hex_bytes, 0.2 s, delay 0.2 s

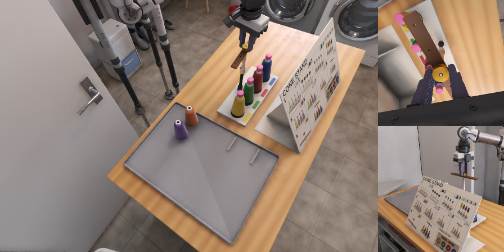R 146 558 642, 0 100 0, -69 0 73, 26. Base. Camera 820, -9 86 50, 99 11 0

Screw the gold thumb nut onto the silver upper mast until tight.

801805801809803CD9FFF800800800
